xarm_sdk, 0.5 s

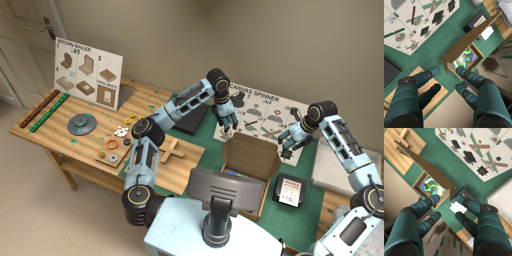R 548 -118 320, 0 26 -97, 69 -70 -19, 28, tips 19 -22 131, 19 22 131, -19 22 131, -19 -22 131. L 550 124 320, 0 -25 -97, -69 -70 19, 28, tips 19 22 131, 19 -22 131, -19 -22 131, -19 22 131. Base. Camera -227 -53 1270, 58 25 -78, 40 -92 0
right.set_servo_cartesian([548.1, -118.1, 320.3, -169.0, -10.5, 42.2])
right.set_gripper_position(211)
right.move_thumb(18.9, -22.2, 130.9)
right.move_index(18.6, 21.7, 130.9)
right.move_middle(-18.6, 21.7, 130.6)
right.move_ring(-18.6, -21.8, 130.9)
left.set_servo_cartesian([550.0, 123.6, 320.4, 169.2, -10.0, -43.0])
left.set_gripper_position(214)
left.move_thumb(18.6, 21.9, 131.5)
left.move_index(18.6, -22.5, 130.9)
left.move_middle(-18.6, -21.5, 131.0)
left.move_ring(-18.6, 22.4, 130.5)
base.move(0.0, 0.0, 0.0)

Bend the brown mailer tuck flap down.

right.set_servo_cartesian([546.4, -132.0, 307.2, -170.2, -18.1, 45.4])
right.set_gripper_position(212)
right.move_thumb(18.9, -22.3, 130.8)
right.move_index(18.6, 21.8, 130.8)
right.move_middle(-18.6, 21.5, 130.7)
left.set_servo_cartesian([552.0, 107.7, 318.0, 175.7, -10.8, -50.6])
left.set_gripper_position(212)
left.move_thumb(18.6, 21.7, 131.4)
left.move_index(18.6, -23.0, 131.0)
left.move_middle(-18.6, -21.9, 130.9)
left.move_ring(-18.6, 22.5, 130.5)
base.move(0.1, 0.0, 0.0)
